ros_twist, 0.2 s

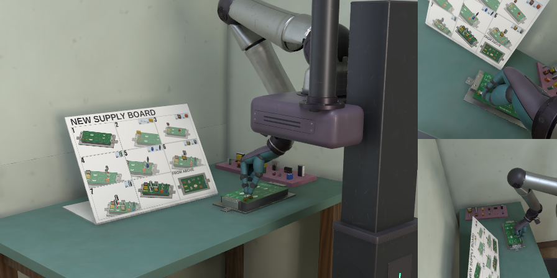R 353 -20 57, -5 25 -97, 98 18 0, 0, tips 15 40 125, 16 53 126, 7 44 74, -10 40 66, -21 39 59. Base. Camera -822 1010 513, 78 -59 -20, -60 -80 0

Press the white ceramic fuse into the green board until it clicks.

twist: {linear: {x: -0.003, y: 0.004, z: -0.008}, angular: {x: -0.43, y: -0.08, z: 0.00}}
gripper: {position: 0.000}
thumb: {thumb_x: 0.012, thumb_y: 0.085, thumb_z: -0.036}
index: {index_x: 0.018, index_y: -0.087, index_z: -0.041}
middle: {middle_x: 0.000, middle_y: 0.000, middle_z: -0.013}
ring: {ring_x: 0.000, ring_y: 0.001, ring_z: -0.008}
little: {little_x: 0.002, little_y: 0.000, little_z: -0.010}
cmd_vel: {linear: {x: 0.000, y: 0.000}, angular: {z: 0.00}}
